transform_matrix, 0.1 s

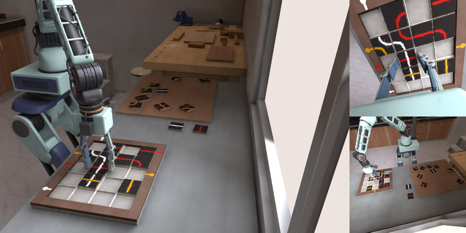R 401 -421 40, 1 1 -100, 100 1 1, 64. Base. Camera 761 -1087 573, -17 88 -45, 98 19 2
matrix: -0.009 1.000 0.006 0.401 1.000 0.009 0.010 -0.421 0.010 0.006 -1.000 0.040; gripper: 0.064
base: 0.000 0.000 0.000

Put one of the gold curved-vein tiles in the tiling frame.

matrix: -0.009 1.000 0.007 0.401 1.000 0.009 0.010 -0.421 0.010 0.007 -1.000 0.044
